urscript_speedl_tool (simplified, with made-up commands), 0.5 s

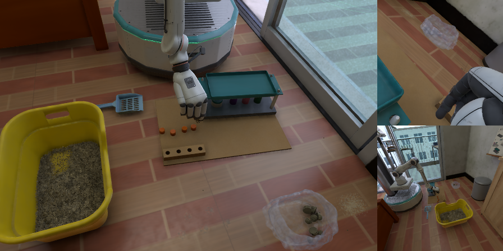R 55 792 694, 2 100 -2, 46 -3 -89, 26, tips 22 32 177, 22 96 178, 9 62 106, -14 57 94, -30 55 85. Base. Camera 895, 3 78 62, 100 -4 0

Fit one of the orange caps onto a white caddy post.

speedl(in_tool([-0.001, -0.002, 0.065, 0.00, 0.00, 0.00]), a=5)
rq_move(239)
set_thumb([0.000, 0.016, -0.004])
set_index([0.001, -0.013, -0.003])
set_middle([-0.001, 0.000, -0.003])
set_ring([0.000, 0.000, -0.005])
set_little([0.001, 0.001, -0.002])
set_base([0.000, 0.000, 0.000])
